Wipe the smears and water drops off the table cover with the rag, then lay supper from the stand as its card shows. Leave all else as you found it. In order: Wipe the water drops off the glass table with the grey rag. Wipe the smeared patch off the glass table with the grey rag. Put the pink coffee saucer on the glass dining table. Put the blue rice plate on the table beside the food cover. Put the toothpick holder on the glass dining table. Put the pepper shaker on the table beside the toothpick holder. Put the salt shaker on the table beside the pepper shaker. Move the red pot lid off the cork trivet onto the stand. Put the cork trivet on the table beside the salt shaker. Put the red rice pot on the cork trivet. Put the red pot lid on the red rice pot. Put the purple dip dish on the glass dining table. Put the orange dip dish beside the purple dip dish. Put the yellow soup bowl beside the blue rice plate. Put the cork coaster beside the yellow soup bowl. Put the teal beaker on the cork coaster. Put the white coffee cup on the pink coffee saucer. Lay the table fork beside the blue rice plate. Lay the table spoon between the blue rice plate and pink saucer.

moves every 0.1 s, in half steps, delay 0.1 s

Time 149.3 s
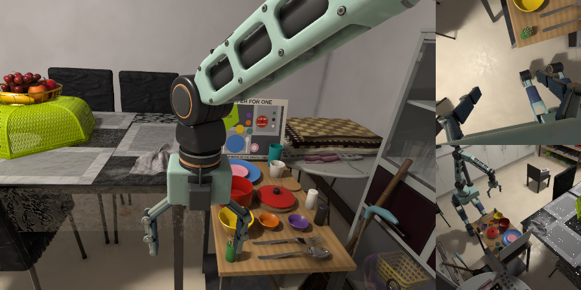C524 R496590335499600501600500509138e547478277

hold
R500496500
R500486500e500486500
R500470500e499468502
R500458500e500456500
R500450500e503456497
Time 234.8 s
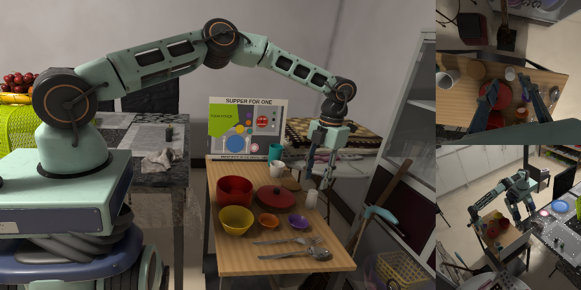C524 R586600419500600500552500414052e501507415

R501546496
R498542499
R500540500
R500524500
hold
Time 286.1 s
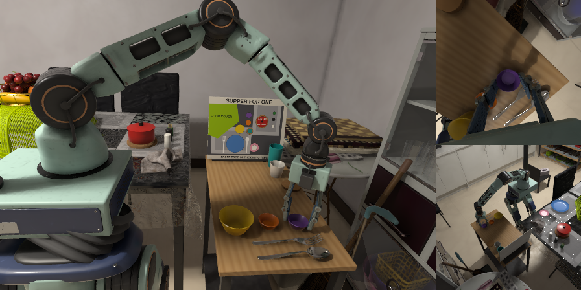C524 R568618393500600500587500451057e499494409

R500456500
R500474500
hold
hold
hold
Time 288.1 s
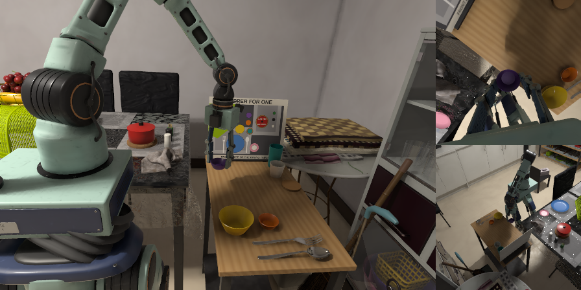C524 R505595439501600500587499451057e447462423

R401486571
R401486574
R401486574502500501500
R401488574
R400488575e438504505
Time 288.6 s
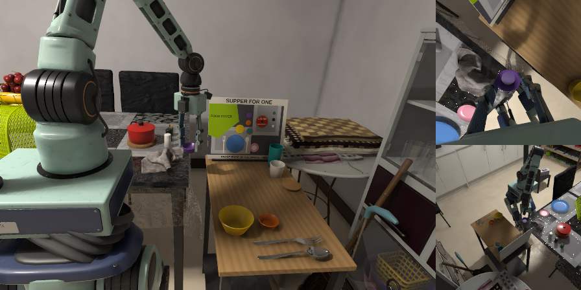C524 R479591459501600500588499452057e428459423

R401490577
R403492575
R403492575
R403492575
R403492575
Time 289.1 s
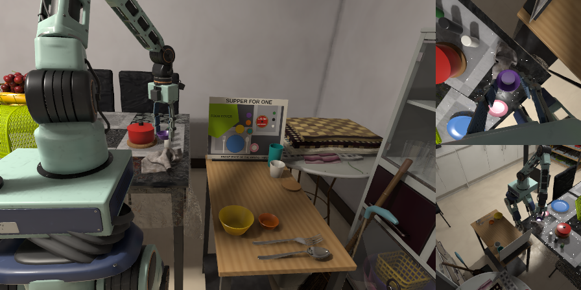C524 R454589477500600500587500452057e413461425

R403494578
R403496578
R401496577
R401496577e452542525
R403496578
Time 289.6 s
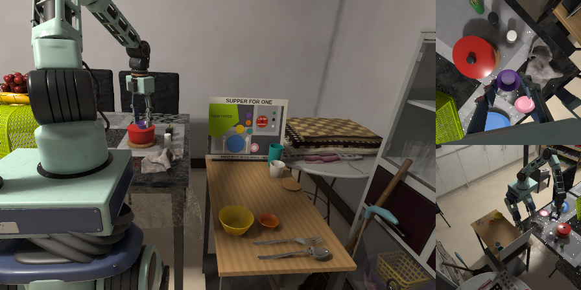C524 R424587501500600499588500452057e400469431

R402498579
R403498578
R403498578
R404500576
R412510570
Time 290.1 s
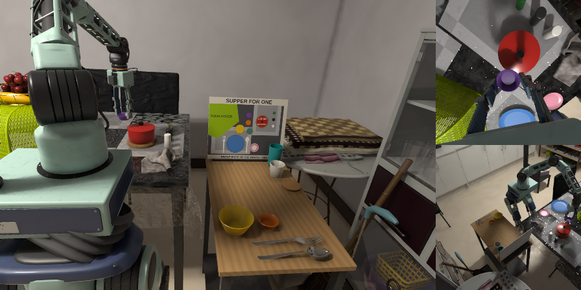C524 R400586519500600499588499452057e391485440

R426522563
R444538547502500501500
R463554532
R481564516
R494568508
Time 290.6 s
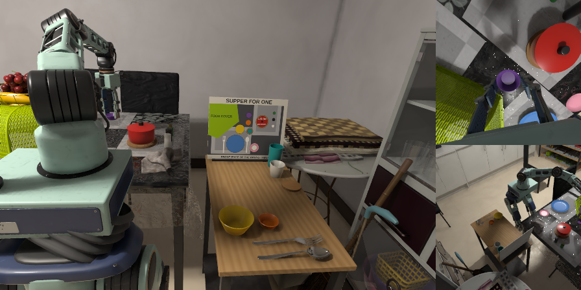C524 R379593536501600499588499452057e389506451

R500570503
R502568501
R502556501
R500540500
R500528500
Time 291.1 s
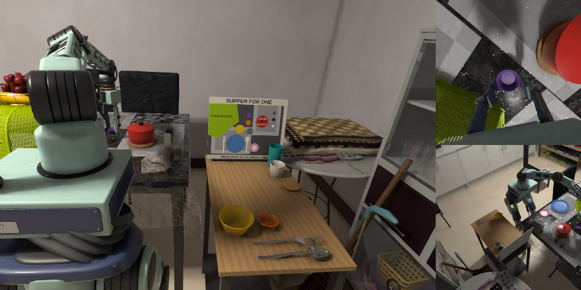C524 R378610537500600500588500452057e389516454

R500522500500500500519
R500514500
hold
R500498500
hold
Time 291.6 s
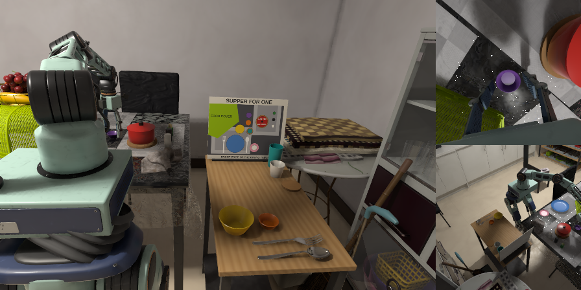C524 R378616537500600500588500452076e389519454

hold
hold
R500472500
R500442500e495466488
R501418498e492458485
R505416494e497452485
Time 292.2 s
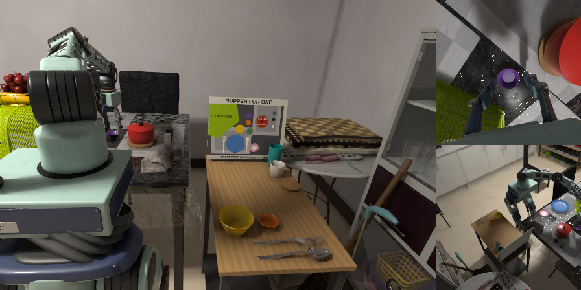C524 R378610537500600500588500452076e388515453

R519420484
R536428470
R556452453500502500500
R573476438500504500500
R581492429498504499500
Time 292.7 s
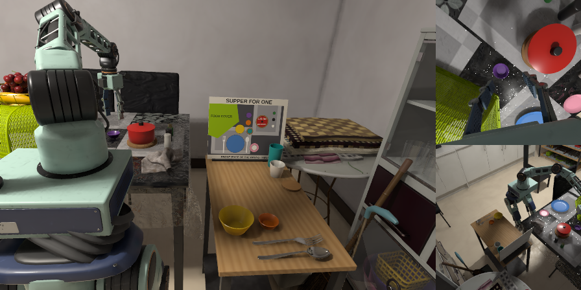C524 R384591532499600501587501452076e388496446

R582498428
R583500429498504499500
R583500429
R585500430498504499500
R583500429498504499500e525460474
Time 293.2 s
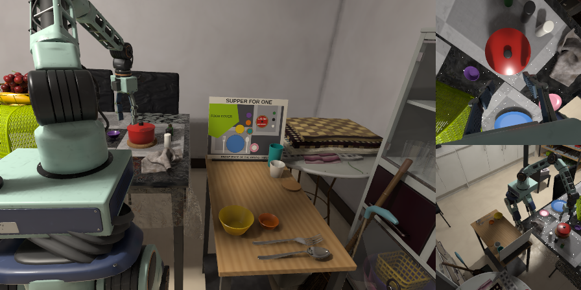C524 R408590511499600501586501448076e393477436

R583500429498504499500
R581500429498504499500
R582500431
R582502431498504499500
R583504429
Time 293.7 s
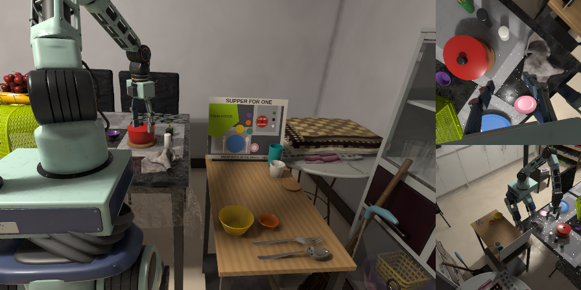C524 R431590492500600501584501446076e403466428

R582504431497504500500
R582504431
R579506431498502499500
R581506429498504499500e535488490
R581508432498504499500
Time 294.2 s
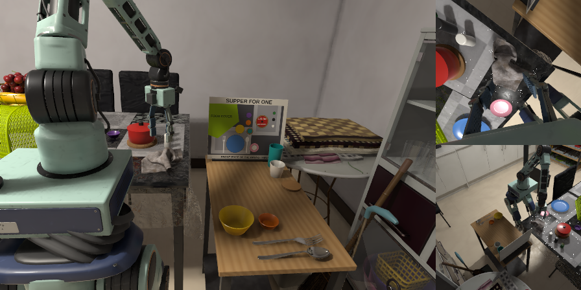C524 R453591473500600501582501443076e415460424

R582508431498504499500
R583510429
R583510429500504500500
R582510431500504500500
R581510432498504499500
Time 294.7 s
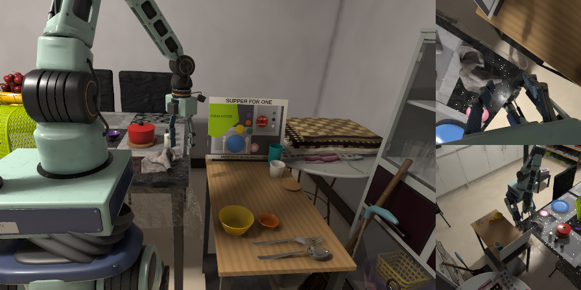C524 R476594454499600501580501440076e428458422

R581512432498504499500
R582514431498504499500
R582514431
R581514432498504499500e558516502
R582514431e561518499
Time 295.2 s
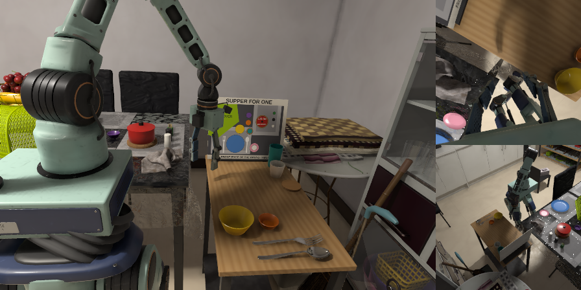C524 R498597435499600500578501438076e444460421

R581514429501504498500e565520494
R581514429501504498500e567522491
R582516431498504499500
R582516433
R581516432500504500500
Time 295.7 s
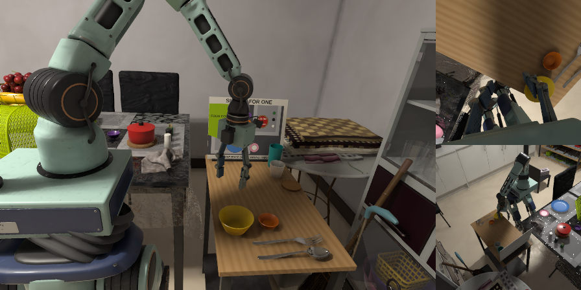C524 R520601416500600500576500435076e463466419

R579514431501504498500
R575514435
R568512445500502497500
R550510459
R534506472498502499500
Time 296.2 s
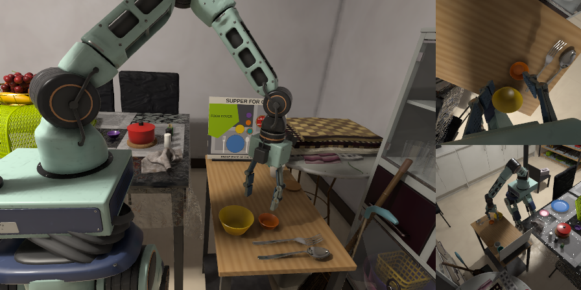C524 R541605398499600500574501433076e480474413

R517502486
hold
hold
hold
hold
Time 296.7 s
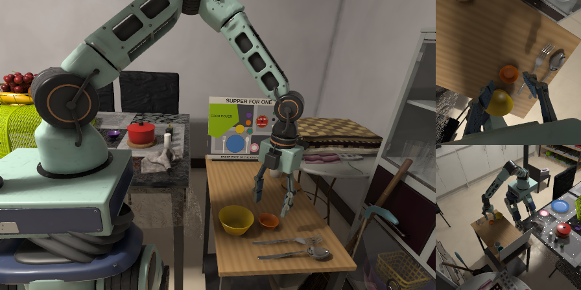C524 R546606394500600500574500433076e484477412

hold
hold
R500520497
R501538496
R503544497
R501538498
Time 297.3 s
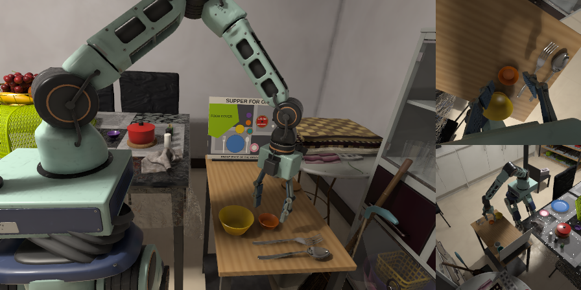C524 R546611393500600500574500433076e486479412

R501534498e516522503
R500530500e513520503
R500518500e507510501
R500506500501502498500e503502500
hold
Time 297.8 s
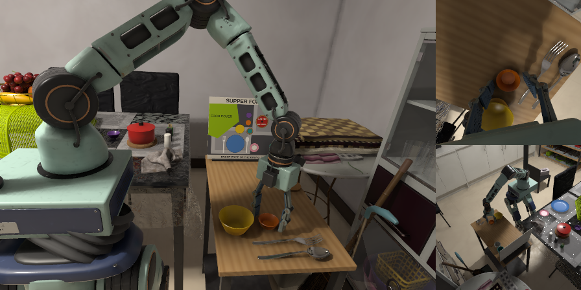C524 R546619393500600500574500433076e490484412

R498500499500500500468
hold
hold
hold
hold
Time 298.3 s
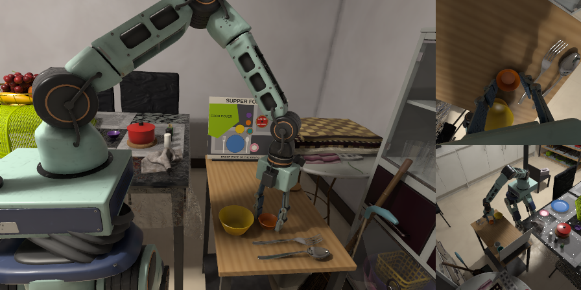C524 R546619393500600500573500432058e490484412

hold
R500496500
R502476501
R502454501
R500448500
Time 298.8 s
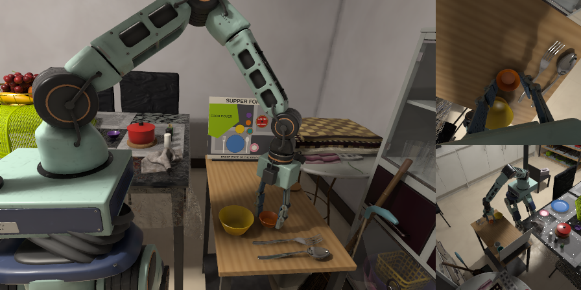C524 R546615393500600500574500432057e489482412

R498456499
R500474500
R500492500
hold
hold
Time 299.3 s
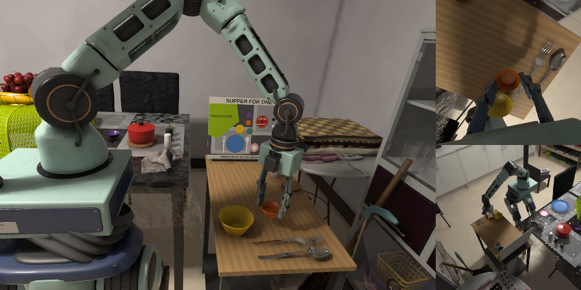C524 R546607393500600500574500432057e485477412

R495472503
R485448511
R456454531500498500500
R428476549499496502500
R411488559499496502500
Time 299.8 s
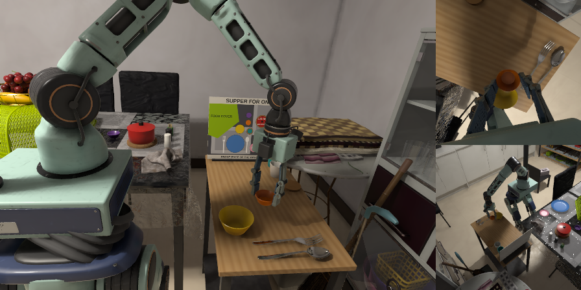C524 R539599398501600500574500433057e478471412

R410490560500496500500
R410492560502496501500e430470514
R410490560500496503500
R411490559499496502500
R413492557499496502500
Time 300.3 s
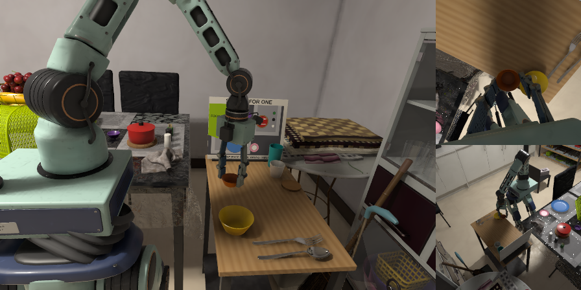C524 R515596414501600500577500436057e458461416

R413492557500496503500
R411492559502496501500
R410492560502496501500
R412492561500496500500
R414492561499496502500
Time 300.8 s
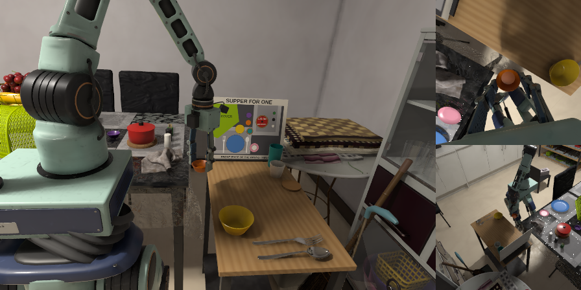C524 R491594430501600500579499438057e440455415

R413494560500496503500
R412496561502496501500
R413496563502496501500
R415498564502496501500e450504507
R415498564502496501500
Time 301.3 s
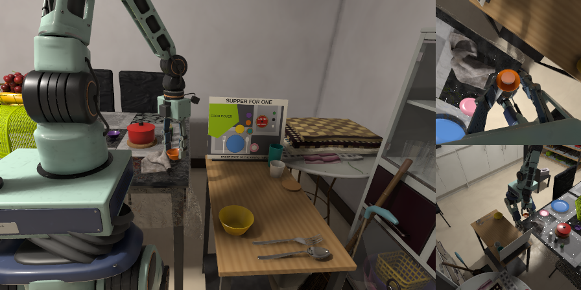C524 R467593448501600500581500441057e426454414

R416498563500496500500
R417500564500496500500
R415502567500496503500
R415502567502494501500
R416502565
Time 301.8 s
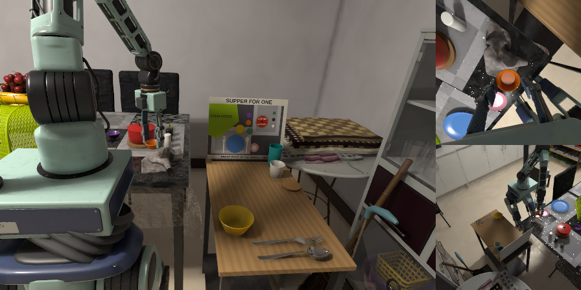C524 R446593464501600500583499444057e412457417

R416504565502496501500
R416504568500496503500
R419506568502496501500
R418506567502496501500
R418506567502496501500e454536524
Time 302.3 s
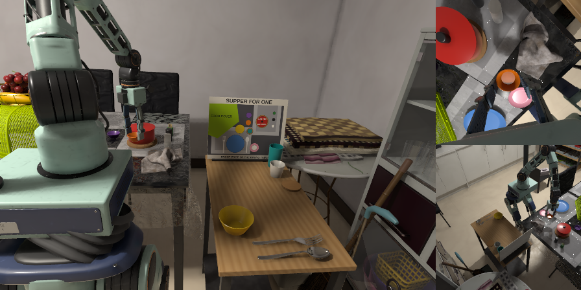C524 R421594483501600499585499448057e400463423

R416508568502496501500
R416508568502496501500
R417506571502496501500
R417506571502496501500
R419510568502496501500
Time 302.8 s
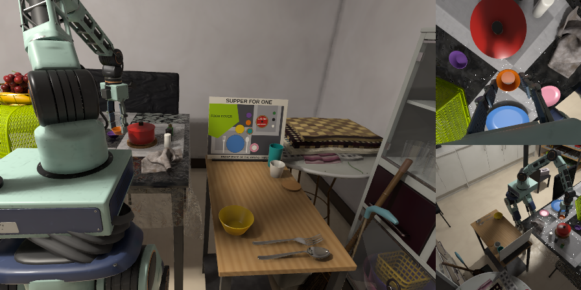C524 R398596502500600499587499451057e389475430

R422514565502496501500
R436526554502496501500
R455540538
R475556521
R492562509
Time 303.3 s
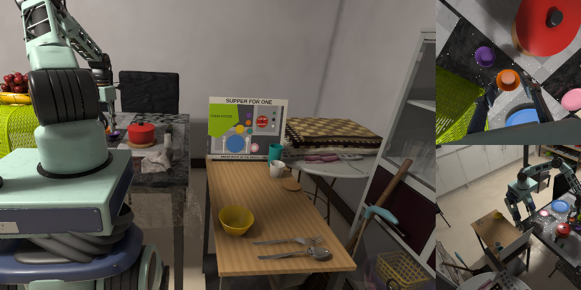C524 R381603516500600499589499454057e382490439

R500554503
R500540500
R501530498
R501522498501500498518
R502512501
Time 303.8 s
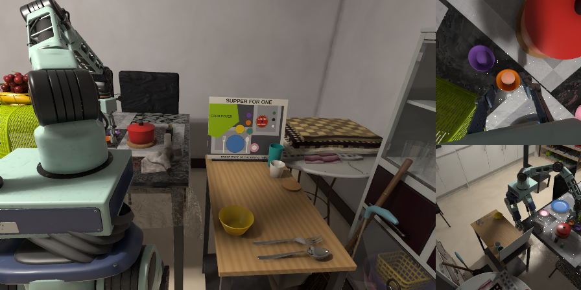C524 R380615517500600500589500454057e381497443

R500504500
hold
hold
hold
R500470500e498486490
R501440498e500468482
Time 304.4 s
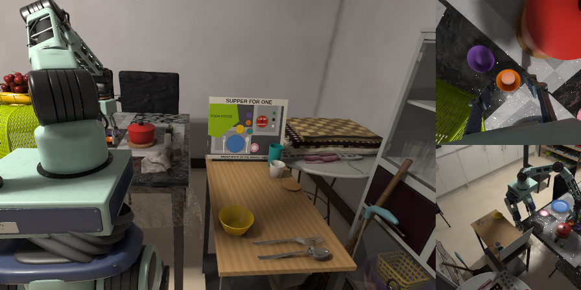C524 R380616517500600500589500454076e381498443

R512424489e506450474
R528428474e513440469
R553450453e518434466
R574474434499500502540e526434467
R583490426
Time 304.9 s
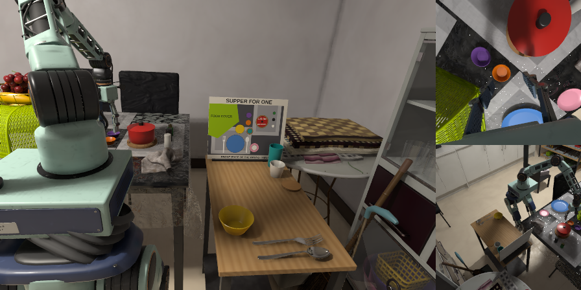C524 R387599511500600501589500454076e383484435

R584492425
R583492423
R583492426
R583494426
R583494423
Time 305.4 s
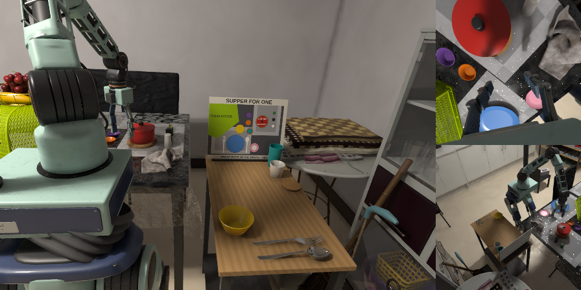C524 R409597491499600501589501454089e394469427

R583494423
R582494425
R580496426
R582498428
R583498426
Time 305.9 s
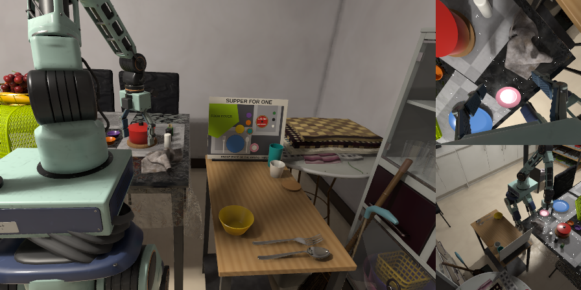C524 R432596470499600501589501454116e407458419

R583500423e541484479
R582502425
R582502428
R583502426
R580504426
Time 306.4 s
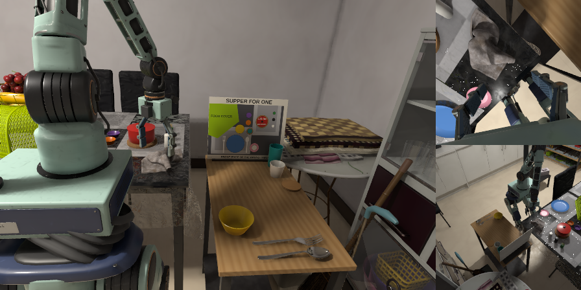C524 R454596450499600501589501454116e421453414

R582506425
R583508426
R583508426
R580508426
R583510426
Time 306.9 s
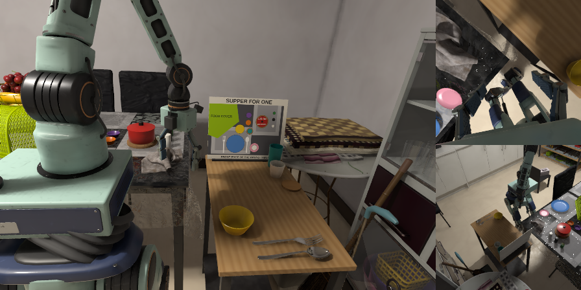C524 R477597429500600501589501454116e435452410

R584510425
R583510426e561516499
R582510428500500500500e564518499
R582510428
R583512426
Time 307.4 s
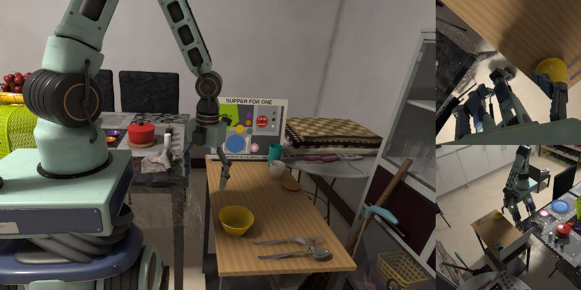C524 R497600411500600500589501454116e453456409

R576512431
R570510439
R555506450
R540504465
R519502484
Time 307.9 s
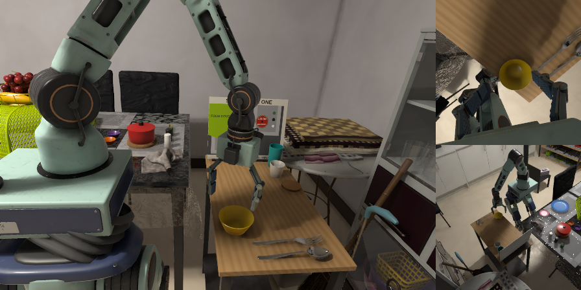C524 R519603391499600500589501454116e470462405

hold
hold
hold
hold
hold
hold
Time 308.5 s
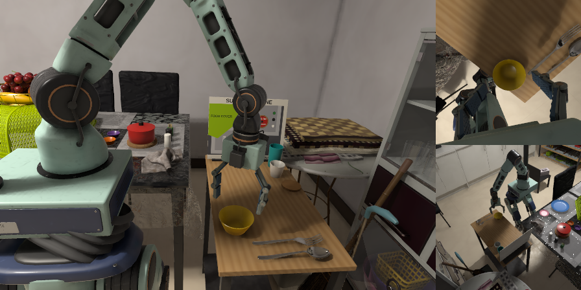C524 R521603389500600500589500454116e471462404

R501518498500502500500
R501538496
R501544496
R500538497
R500534500
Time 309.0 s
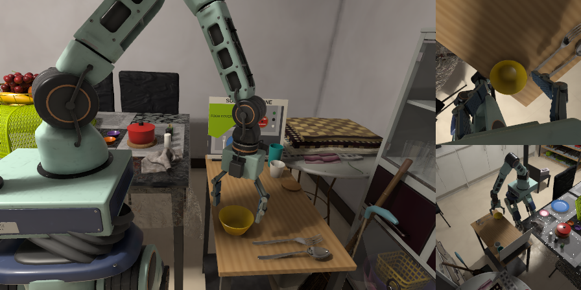C524 R522610388500600500588500453116e476466404

R500530500
R500516500
hold
R500500500
R500500500500500500468
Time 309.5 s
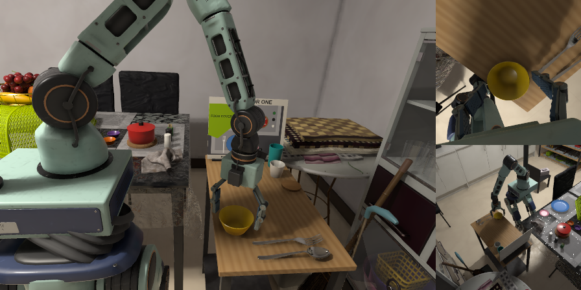C524 R521615388500600500588500453116e481469404

hold
hold
hold
hold
hold
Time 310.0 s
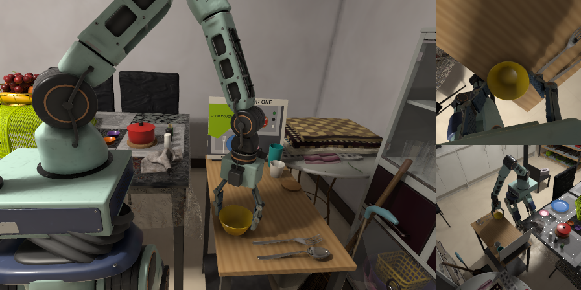C524 R521615388500600500588500453097e481469404

R500496500
R500476500
R500454500e465476507
R500448500e461474506
R500456500e467478501
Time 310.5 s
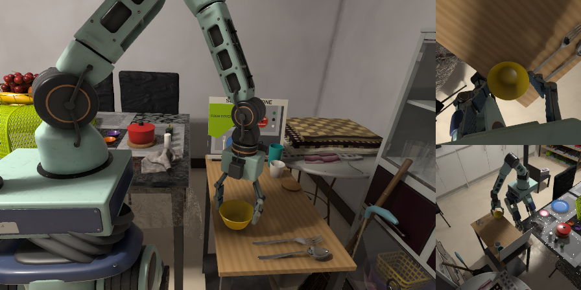C524 R521609388500600500588500453097e477466404

R500474500500500500500e482486500
hold
hold
hold
hold
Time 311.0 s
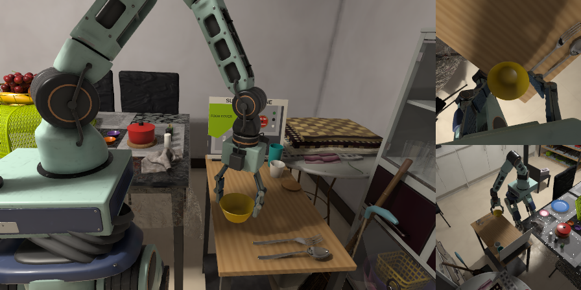C524 R521604388500600500588500453097e472463405

hold
R495474506500498500500
R483452517500496500500
R454458539500492500500
R431480560500488500500
R421490569499484502500
